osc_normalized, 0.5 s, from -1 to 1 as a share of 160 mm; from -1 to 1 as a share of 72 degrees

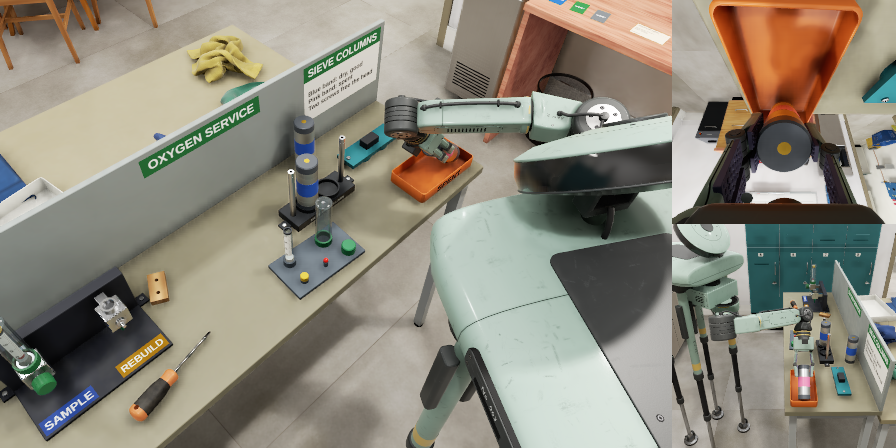R 695 -66 95, 36 -57 -74, 85 53 0, 49. Base. Camera -168 407 961, 61 -16 -78, -23 -97 3

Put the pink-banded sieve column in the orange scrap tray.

[-0.098, 0.159, -0.328, 0.277, 0.172, 0.000, 0.22, 0.000, 0.000, 0.000]
